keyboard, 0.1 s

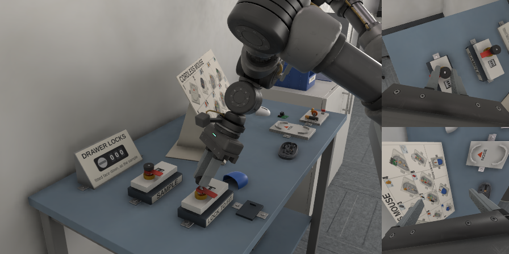R 246 295 1163, -36 92 13, 89 38 -24, 110. L 24 442 725, -45 88 -17, -36 0 93, 26. Camera 538, 0 40 92, 100 0 0

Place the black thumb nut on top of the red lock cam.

L> f4 w1 x26
